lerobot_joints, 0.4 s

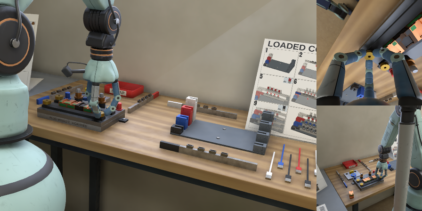R joints 4 16 135 3 21 -18, 324 -24 52, 1 1 -100, 98 19 1, 18, tips 0 -17 146, 15 9 146, -15 8 146. Torso joints 286. Base. Camera -483 -500 381, 89 34 -31, 37 -92 7
{"j1.pos": 4.3, "j2.pos": 16.1, "j3.pos": 135.2, "j4.pos": 2.6, "j5.pos": 21.0, "j6.pos": -17.8, "grip.pos": 13, "thumb_x.pos": 0.0, "thumb_y.pos": -16.6, "thumb_z.pos": 146.3, "index_x.pos": 15.0, "index_y.pos": 8.8, "index_z.pos": 145.7, "middle_x.pos": -15.3, "middle_y.pos": 8.5, "middle_z.pos": 146.3, "t1.pos": 285.9, "forward.pos": 0.0, "left.pos": 0.0, "turn_left.pos": 0.0}

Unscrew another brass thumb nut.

{"j1.pos": 4.2, "j2.pos": 16.1, "j3.pos": 135.3, "j4.pos": 2.1, "j5.pos": 20.8, "j6.pos": -69.4, "grip.pos": 3, "thumb_x.pos": 0.0, "thumb_y.pos": 0.0, "thumb_z.pos": 138.2, "index_x.pos": -3.1, "index_y.pos": -2.3, "index_z.pos": 134.7, "middle_x.pos": 6.3, "middle_y.pos": -1.1, "middle_z.pos": 134.3, "t1.pos": 286.0, "forward.pos": 0.0, "left.pos": 0.0, "turn_left.pos": 0.0}
